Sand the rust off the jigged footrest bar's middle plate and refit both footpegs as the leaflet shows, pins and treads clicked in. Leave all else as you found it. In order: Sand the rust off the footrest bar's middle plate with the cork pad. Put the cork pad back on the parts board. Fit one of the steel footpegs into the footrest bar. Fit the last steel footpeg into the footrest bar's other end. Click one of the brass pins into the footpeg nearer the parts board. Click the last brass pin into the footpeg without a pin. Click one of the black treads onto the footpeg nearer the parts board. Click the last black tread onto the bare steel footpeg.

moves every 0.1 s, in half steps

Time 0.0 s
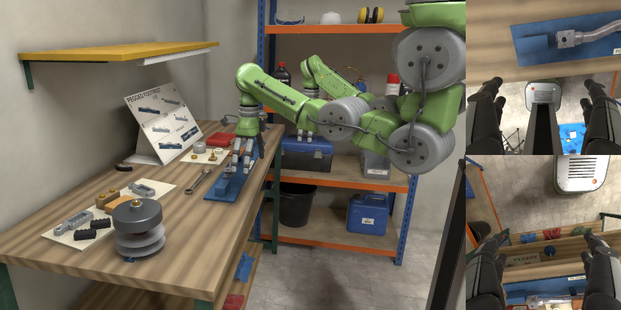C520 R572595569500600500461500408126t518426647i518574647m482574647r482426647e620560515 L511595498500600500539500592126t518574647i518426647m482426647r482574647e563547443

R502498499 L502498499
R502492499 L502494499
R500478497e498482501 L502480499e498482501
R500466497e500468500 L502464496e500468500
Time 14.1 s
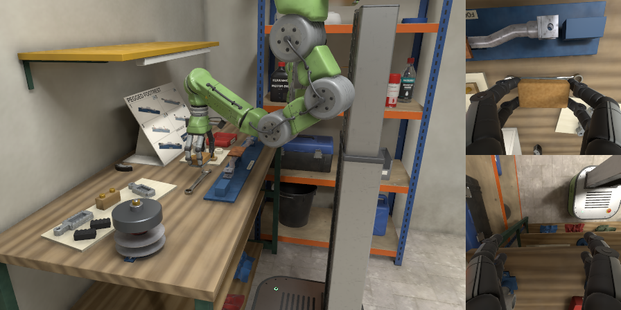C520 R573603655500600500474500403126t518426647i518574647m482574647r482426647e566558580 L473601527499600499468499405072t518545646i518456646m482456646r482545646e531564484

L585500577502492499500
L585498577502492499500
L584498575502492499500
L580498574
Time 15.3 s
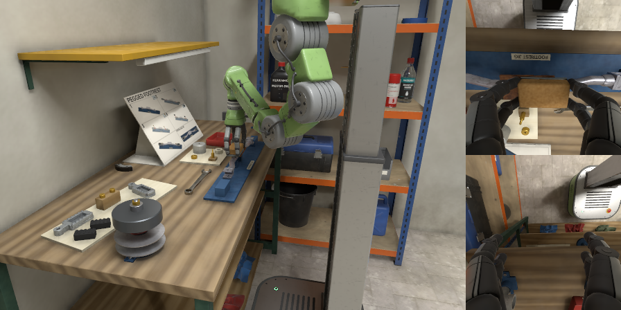C520 R573603655500600500474500403126t518426647i518574647m482574647r482426647e566558580 L502602553500600500474500403072t518545646i518456646m482456646r482545646e534567490

hold
Le505458490
Le505458490
hold
L497500497
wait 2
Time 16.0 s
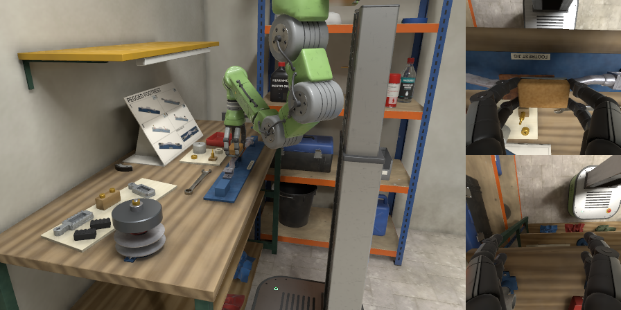C520 R573603655500600500474500403126t518426647i518574647m482574647r482426647e566558580 L501602553500600500474500404072t518545646i518456646m482456646r482545646e534567490

hold
L502506499
L503510503
L510510526e496496517
L516510552
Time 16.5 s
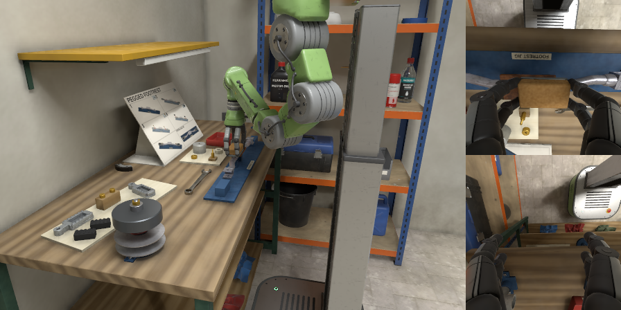C520 R573603655500600500474500403126t518426647i518574647m482574647r482426647e566558580 L502602555500600500474500404072t518545646i518457646m482457646r482545646e534567491

L521510569
L520510562
L506510516
L493510464
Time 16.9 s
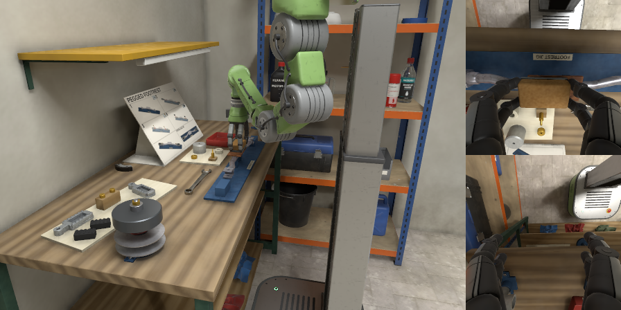C520 R573603655500600500474500403126t518426647i518574647m482574647r482426647e566557580 L504602566500600500473500404072t518545646i518457646m482457646r482545646e532566499

L484510429
L484510427
L496510474
L509510529
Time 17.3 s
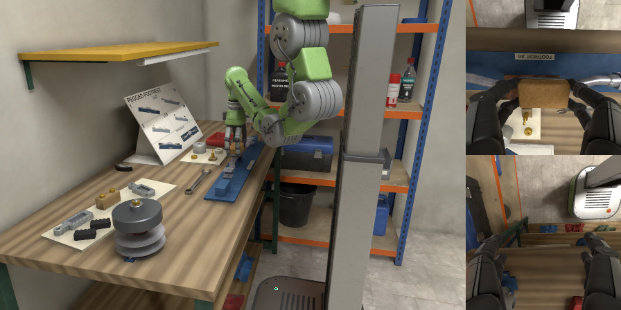C520 R573603655500600500474500403126t518426647i518574647m482574647r482426647e566557580 L502603556500600500474500403072t518545646i518457646m482457646r482545646e534567491

L518510564
L518510564
L507510518
L493510464
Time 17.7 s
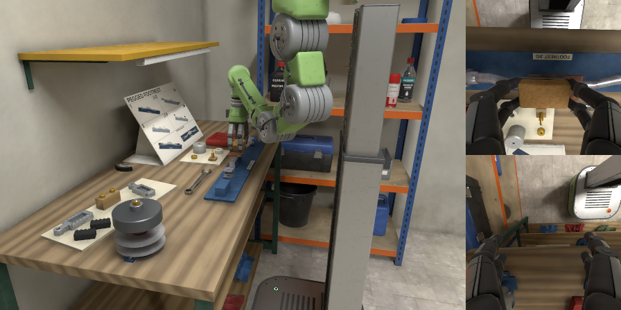C520 R573603655500600500474500403126t518426647i518574647m482574647r482426647e566557580 L504603566500600500474500404072t518545646i518457646m482457646r482545646e532567499

L484510429
L484510427
L496510474
L509510529
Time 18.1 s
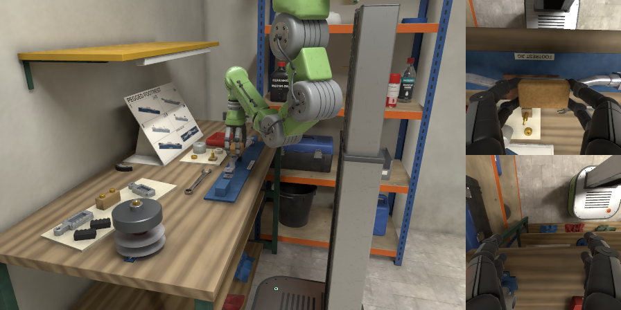C520 R573603655500600500474500403126t518426647i518574647m482574647r482426647e566557580 L502603556499600500474500403072t518545646i518457646m482457646r482545646e534567491

L518508564
L518510564
L506510519
L493508464
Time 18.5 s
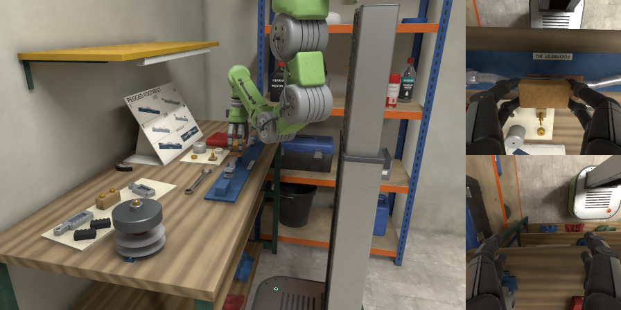C520 R573603655500600500474500403126t518426647i518574647m482574647r482426647e566557580 L504603566500600500474500404072t518545646i518457646m482457646r482545646e532567499

L484510429
L485510428
L496508474
L509510529
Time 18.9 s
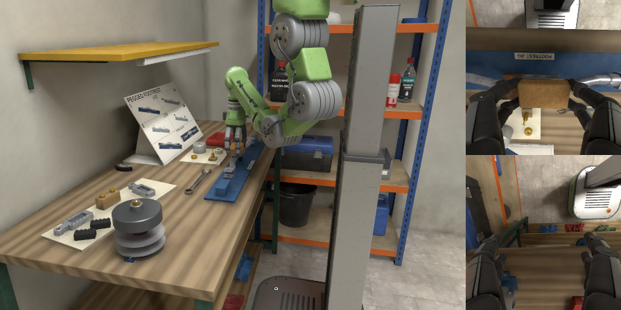C520 R573603655500600500474500403126t518426647i518574647m482574647r482426647e566557580 L502603556499600500474500404072t518545646i518457646m482457646r482545646e534567491

L518510564
L520508565
L507508518
L493508464
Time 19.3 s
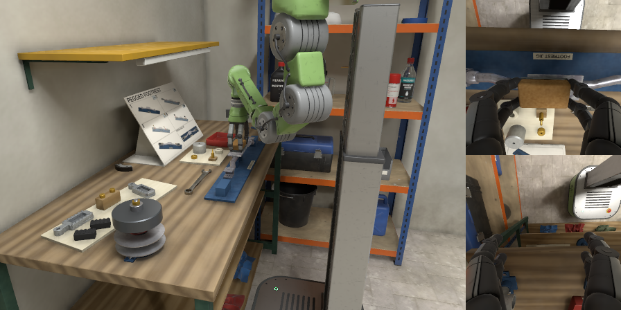C520 R573603655500600500474500403126t518426647i518574647m482574647r482426647e566557580 L505603566500600500474500404072t518545646i518457646m482457646r482545646e532567499

L484510429
L481506421
L480496435
L473486454
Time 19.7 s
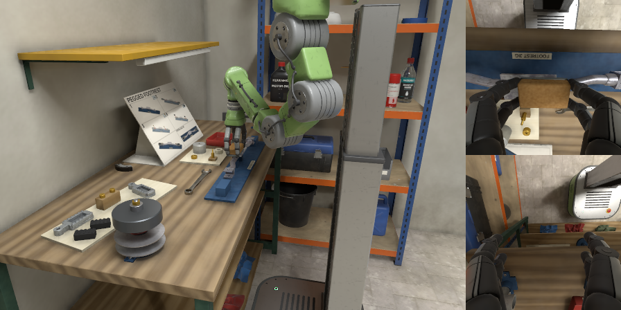C520 R573603655500600500474500403126t518426647i518574647m482574647r482426647e566557580 L501602553500600500474500404072t518545646i518457646m482457646r482545646e534567489

L451484465
L432490464
L436496466
L449496472
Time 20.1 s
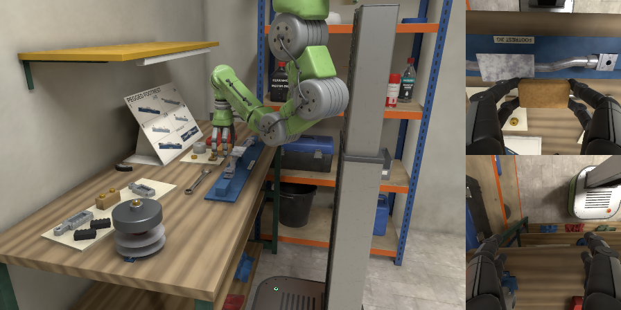C520 R573603655500600500474500403126t518426647i518574647m482574647r482426647e566557580 L489600546500600500474500404072t518545646i518457646m482457646r482545646e532565488

L474498483
L491500492
L500500497
hold
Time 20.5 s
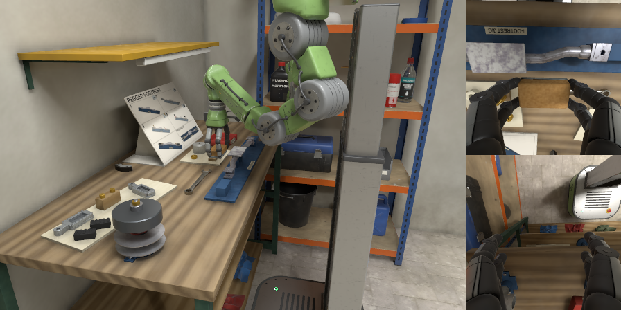C520 R573603655500600500474500403126t518426647i518574647m482574647r482426647e566557580 L486600544500600500474500404072t518545646i518457646m482457646r482545646e531564489

hold
hold
L494500490
L483500478
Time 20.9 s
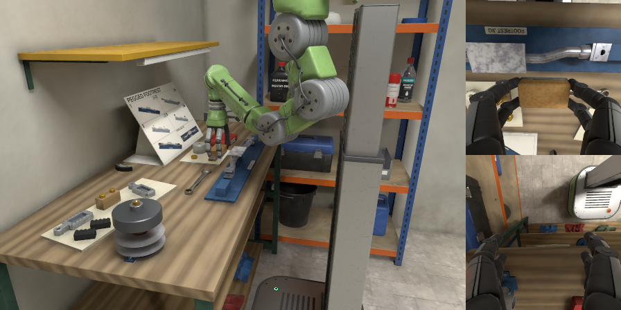C520 R573603655500600500474500403126t518426647i518574647m482574647r482426647e566557580 L485600544500600500474500404072t518545646i518457646m482457646r482545646e532564488

Re500502500 L467500462e499486490
L450502448
L436502436500502500500
L429504424500504500500
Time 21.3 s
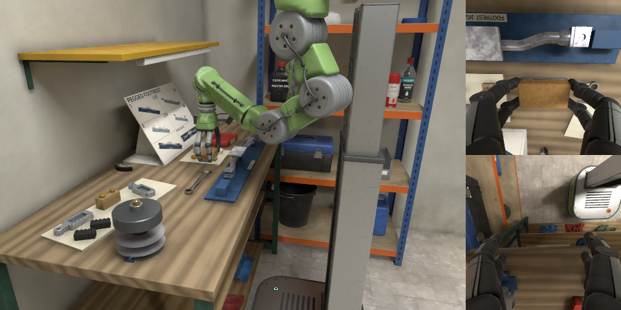C520 R573603655500600500474500403126t518426647i518574647m482574647r482426647e566558580 L476601534500600500473500404072t518545646i518457646m482457646r482545646e531562486

L426500421498506501500
L423500421498508501500
L425500422498510501500
L425502422498510501500
